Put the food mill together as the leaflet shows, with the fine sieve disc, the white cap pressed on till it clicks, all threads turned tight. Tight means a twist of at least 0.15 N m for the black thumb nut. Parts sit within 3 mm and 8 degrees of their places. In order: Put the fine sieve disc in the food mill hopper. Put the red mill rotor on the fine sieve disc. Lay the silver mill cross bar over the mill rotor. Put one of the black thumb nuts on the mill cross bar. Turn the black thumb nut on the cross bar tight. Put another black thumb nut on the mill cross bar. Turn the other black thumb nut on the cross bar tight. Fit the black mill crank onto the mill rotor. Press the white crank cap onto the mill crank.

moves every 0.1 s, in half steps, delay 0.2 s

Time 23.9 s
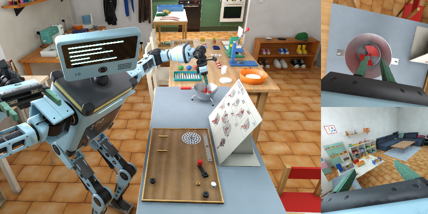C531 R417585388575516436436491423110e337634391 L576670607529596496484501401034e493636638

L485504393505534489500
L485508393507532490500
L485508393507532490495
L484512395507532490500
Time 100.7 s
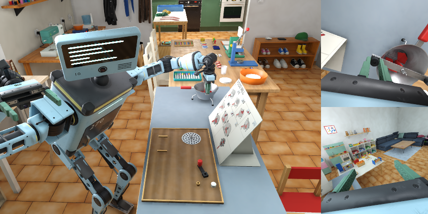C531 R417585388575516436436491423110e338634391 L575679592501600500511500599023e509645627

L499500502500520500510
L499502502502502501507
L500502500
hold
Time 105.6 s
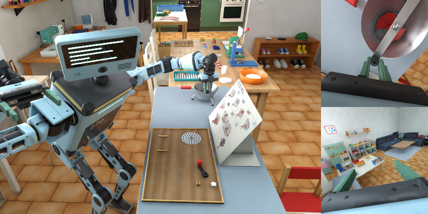C531 R417585388575516436436491423110e337634391 L575680592500600500600500501022e509645626

L502500501500608500500
L502500501500608500500
L500500500500610500500
L500500500500610500500e502496501
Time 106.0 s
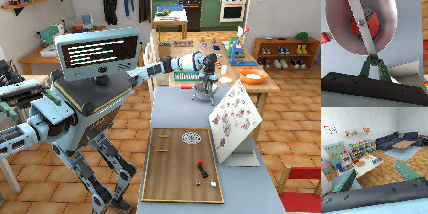C531 R417585388575516436436491423110e337634391 L575680592500600499568500427022e510646626

L500500500500610500500
L500500500500608500500
L500500500500608500500
L501500498500610500500
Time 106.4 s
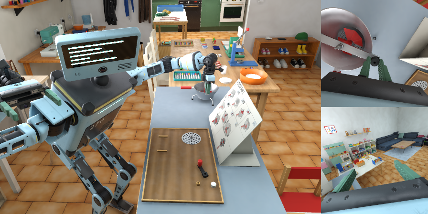C531 R418585388575516436436491423110e337634391 L575680592500600500491500400022e510645626

L501500498500610500500
L501500498500608500500
L501500498500610500500
L501500498500610500500
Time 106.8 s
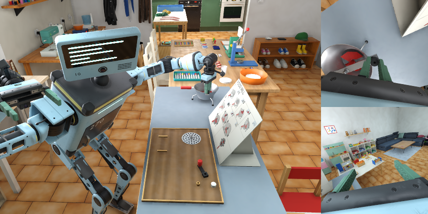C531 R418585388575516436436491423110e337634391 L575680592500600500420500440022e510646626

L501500498500610500500e501494503
L499500497499610502500
L499500497499610502500
L499500497500610500500
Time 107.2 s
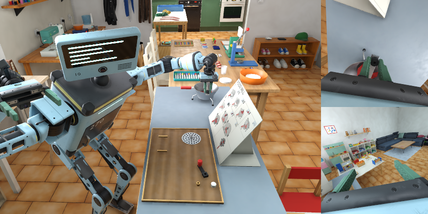C531 R418585388575516436436491423110e337634391 L575680592501600501402500519022e510645626

L501500498500608500500
L500500500499608502500
L500500500499610502500
L500500500500610500500
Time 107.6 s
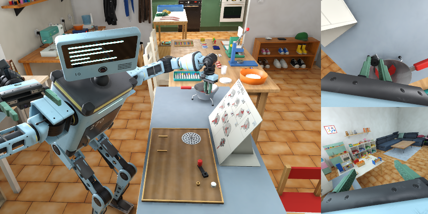C531 R417585388575516436436491423110e337634391 L576680592501600500440500580022e509645626

L500500500500610500500
L500500500500600500500
L500500500500562500500
L499500502500522500510
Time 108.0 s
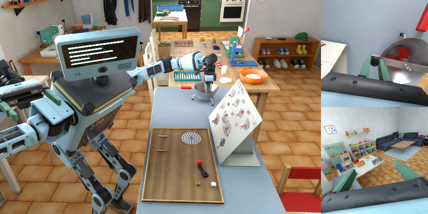C531 R417585388575516436436491423110e337634391 L576680591501600500527500596022e509645626

L499500502500504500508
hold
hold
L500500500500492500500
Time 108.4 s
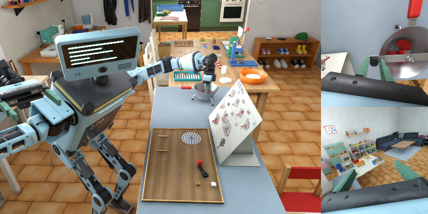C531 R417585388575516436436491423110e337634391 L575680592501600500537500593030e509645626

L500500500500452500500
L500500500500412500500
L501500498500396500500
L500500500500392500500e502496501
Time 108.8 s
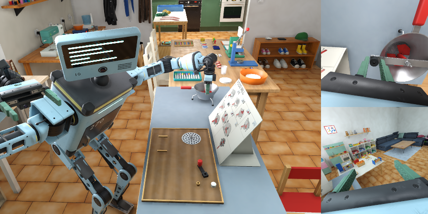C531 R418585388575516436436491423110e337634391 L575680592501600500512500599030e509645626

L500500500500390500500
L500500500500390500500
L500500500500390500500
L500500500500392500500
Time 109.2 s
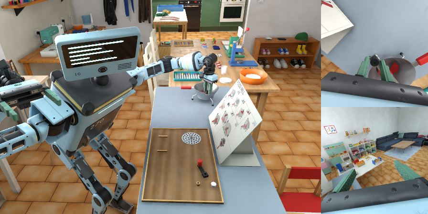C531 R417585388575516436436491423110e338634391 L575680592501600500435500576030e509645626

L500500500500392500500
L500500500500392500500
L500500500500390500500
L500500500500390500500
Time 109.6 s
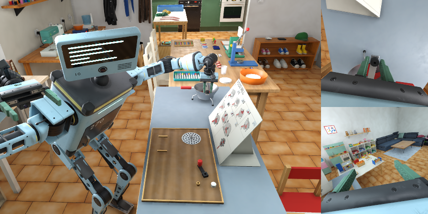C531 R418585388575516436436491423110e338634391 L575680592500600500400500493030e510646626

L500500500501390498500e498496504
L500500500501390498500
L500500500500392500500
L500500500500392500500
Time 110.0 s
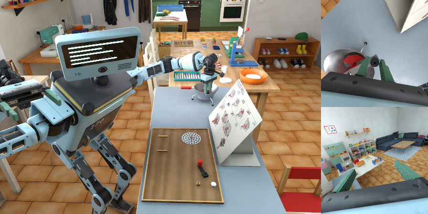C531 R418585388575516436436491423110e337634391 L576680592500600500431501427030e510645626

L500500500500392500500
L500500500500390500500
L500500500500392500500
L500500500500392500500
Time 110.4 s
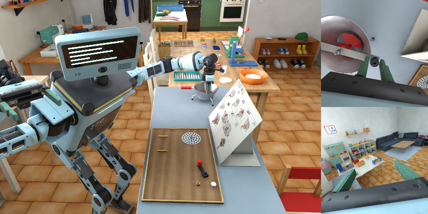C531 R417585388575516436436491423110e337634391 L576680592500600500518500402030e510646626

L500500500500390500500
L500500500500390500500e498492506
L500500500500392500500
L500500500500390500500
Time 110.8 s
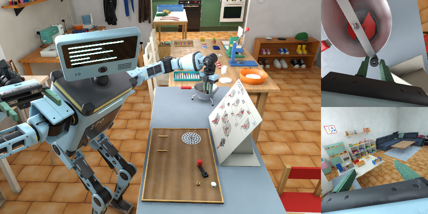C531 R418585388575516436436491423110e338634391 L575680592500600500585500447030e510645626

L498502499500390500500
L500500500500392500500
L500500500500392500500
L500500500500398500500
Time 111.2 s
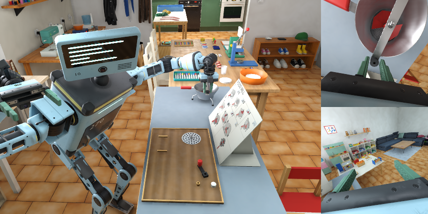C531 R418585388575516436436491423110e338634391 L575680592501600499596500528030e509645626

L500500500500438500500
L500500500500478500500
hold
hold
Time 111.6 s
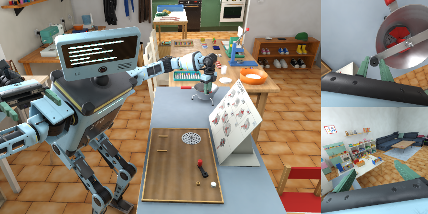C531 R417585388575516436436491423110e338634391 L575680592501600500571500570030e509645626

L500500500500502500489
hold
hold
L500500500500500500493
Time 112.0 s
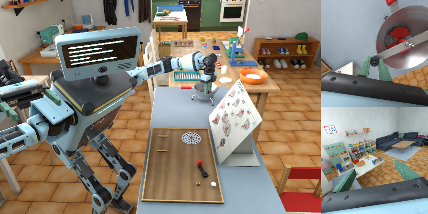C531 R417585388575516436436491423110e338634391 L575680591501600500571500570023e509645626

L500500500500508500500
L500500500500546500500
L500500500500588500500
L500500500500606500500
L500500500500608500500
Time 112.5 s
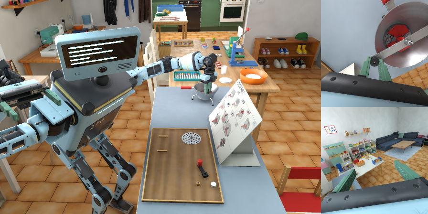C531 R417585388575516436436491423110e338634391 L575680591501600499581500558023e509645626

L500500500500608500500
L500500500500608500500
L500500500500610500500
L500500500500610500500
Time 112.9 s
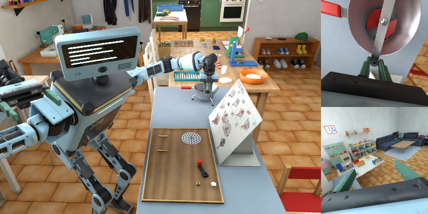C531 R417585388575516436436491423110e338634391 L575680591500600499595499470023e509645626

L500500500500608500500
L500500500500608500500
L500500500500610500500e501494503
L500500500500610500500
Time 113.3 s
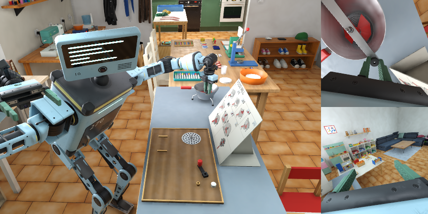C531 R417585388575516436436491423110e338634391 L575680592500600500542500409023e510646626

L502500501500610500500
L500500500500608500500
L500500500500610500500
L500500500500610500500
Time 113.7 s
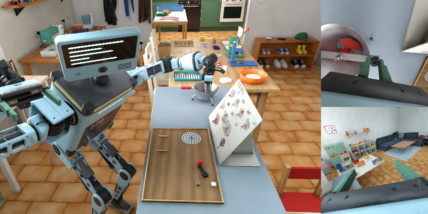C531 R417585388575516436436491423110e337634391 L575680592500600500460500408023e510645626

L500500500500610500500
L500500500500608500500
L500500500500608500500
L500500500500610500500
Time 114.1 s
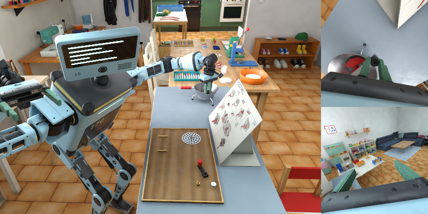C531 R418585388575516436436491423110e337634391 L575680592500600500405500468023e510645626

L500500500500610500500
L500500500500610500500
L500500500500608500500
L500500500500608500500
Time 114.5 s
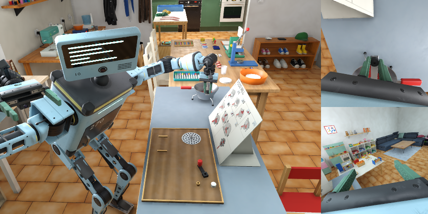C531 R418585388575516436436491423110e337634391 L575680592501600500408500540023e510645626

L500500500500610500500e498496504
L500500500500610500500
L500500500500610500500
L500500500500602500500
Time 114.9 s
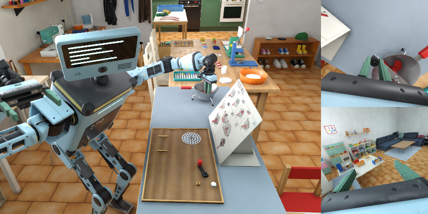C531 R418585388575516436436491423110e337634391 L575680592501600500468500595023e509645626

L500500500500562500500
L500500500500520500510
L500500500500504500507
hold
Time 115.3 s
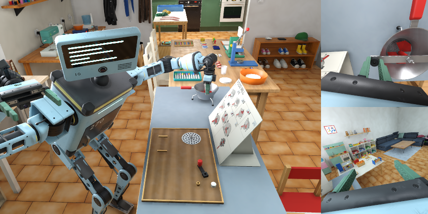C531 R418585388575516436436491423110e337634391 L575680592501600500536500593023e509645626

hold
L500500500500492500500
L500500500500452500500
L500500500500412500500
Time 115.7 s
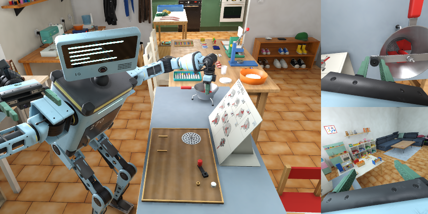C531 R418585388575516436436491423110e337634391 L575680592501600500536500593030e509645626

L500500500500396500500
L500500500500390500500
L500500500500390500500
L500500500500392500500e501494503
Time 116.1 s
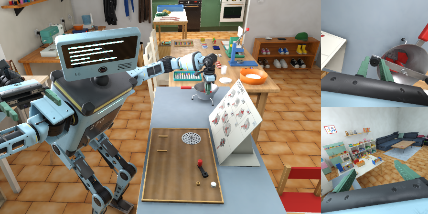C531 R418585388575516436436491423110e337634391 L575680592501600500472500596030e509645626

L500500500500392500500
L499498502500390500500
L500500500500390500500
L500500500500392500500
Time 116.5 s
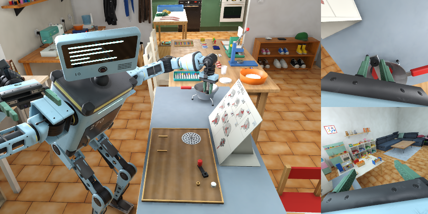C531 R417585388575516436436491423110e337634391 L575680592501600500415500553030e509645626

L500502500500392500500
L500500500501390498500
L500500500501390498500
L500500500500392500500
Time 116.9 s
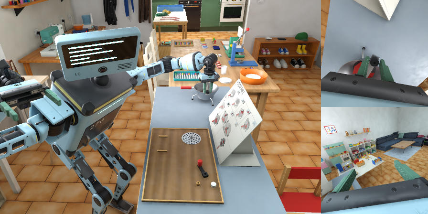C531 R418585388575516436436491423110e337634391 L575680592500600500407500462030e510645626

L500500500500392500500
L500500500500392500500
L500500500500392500500
L500500500500392500500
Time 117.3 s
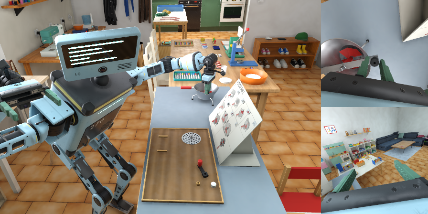C531 R418585388575516436436491423110e337634391 L575680592500600500466500406030e510646626

L500500500500390500500e501494503
L500500500500390500500
L500498500500390500500
L500502500500392500500
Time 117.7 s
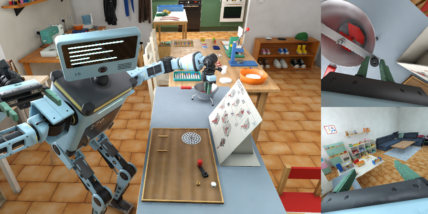C531 R418585388575516436436491423110e337634391 L575680592500600500537500407030e510645626

L500500500500392500500
L500500500500390500500
L500500500500392500500
L500500500500392500500
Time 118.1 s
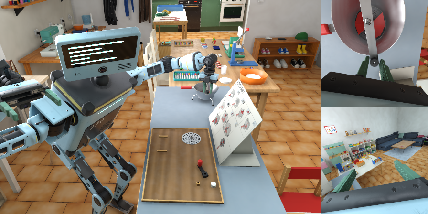C531 R418585388575516436436491423110e337634391 L575680592500600499597500476030e509645626

L500500500500392500500
L500500500500398500500
L500500500500438500500
L500500500500480500500
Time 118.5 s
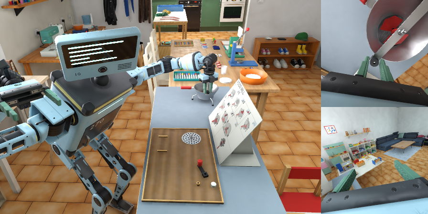C531 R417585388575516436436491423110e337634391 L575680592501600499584500555030e509645626

hold
L500500500500500500500
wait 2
L501500498
L501500498500500500489
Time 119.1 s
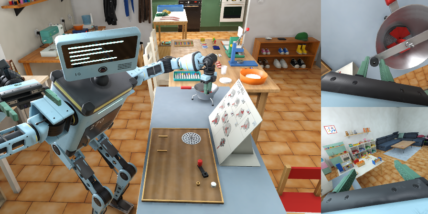C531 R417585388575516436436491423110e337634391 L575680592501600499572500569030e509645626

hold
hold
hold
L500500500500508500494
L500500500500546500500
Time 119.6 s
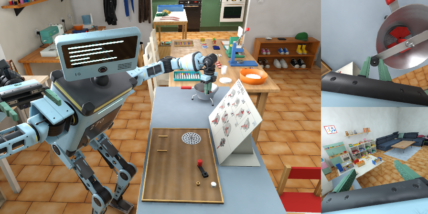C531 R418585388575516436436491423110e337634391 L576680591501600500572500569022e509646626

L500500500500588500500
L500500500500606500500e502494501
L500500500500608500500
L502500501500608500500
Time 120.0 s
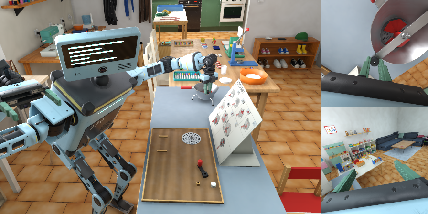C531 R417585388575516436436491423110e338634391 L575680591501600499595500531022e509645626

L500500500502608501500
L500500500502608501500
L500500500500610500500
L502500501500610500500
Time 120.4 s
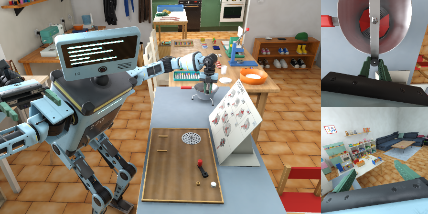C531 R417585388575516436436491423110e338634390 L575680591500600500587500451022e510645626

L502500501500610500500
L500500500500610500500
L500500500500608500500
L500500500500608500500
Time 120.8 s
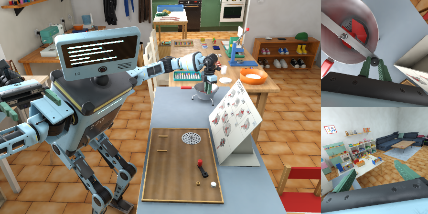C531 R417585388575516436436491423110e338634391 L575680591500600500521500402022e510646626

L500500500500610500500
L500500500500610500500
Re499500502 L500500500500608500500e500494500
L501500498499608502500
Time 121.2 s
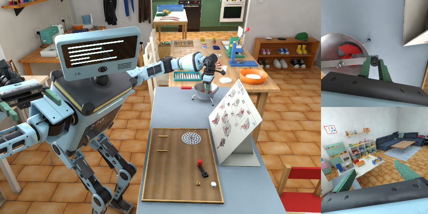C531 R418585388575516436436491423110e338634391 L576680592500600500450501413022e510646626

L501500498499608502500
L501500498500610500500
L499500497500610500500
L498500499500610500500
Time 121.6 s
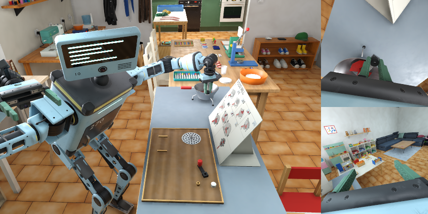C531 R418585388575516436436491423110e338634391 L576680592500600500401500489022e510645626

L500500500499608502500
L500500500499608502500
L500500500500610500500
L500500500500610500500
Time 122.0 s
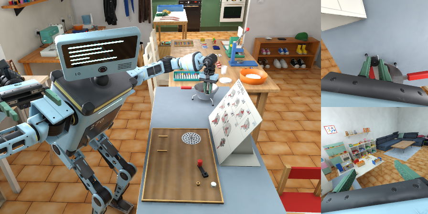C531 R417585388575516436436491423110e338634391 L576680591501600500425500566022e510645626

L500500500500608500500
L500500500500608500500
L500500500500602500500
L500500500500562500500
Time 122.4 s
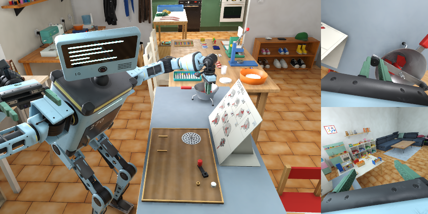C531 R417585388575516436436491423110e338634391 L576680591501600500499500600022e510646626

L500500500500522500510
L499500502500504500508
hold
L500500500
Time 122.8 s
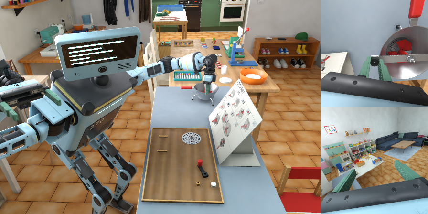C531 R417585388575516436436491423110e338634391 L576680591501600500537500593030e509646626

L501500498500492500500
L500500500500454500500e501494503
L500500500500412500500
L500498500500394500500
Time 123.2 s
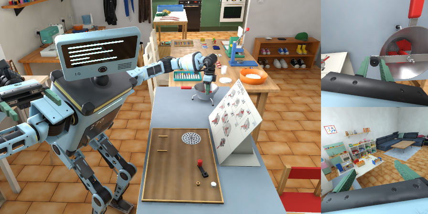C531 R418585388575516436436491423110e338634391 L576680591501600500530500595030e509645626

L498500499500390500500
L500500500500392500500
L500500500500392500500
L500500500500392500500
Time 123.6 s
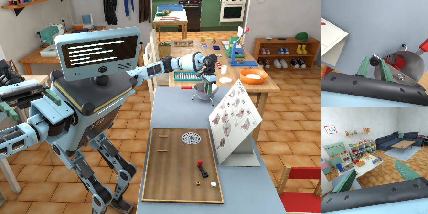C531 R418585388575516436436491423110e338634391 L576680591501600500452500588030e510645626

L500500500500390500500
L500500500500390500500
L500500500500392500500
L500500500500392500500
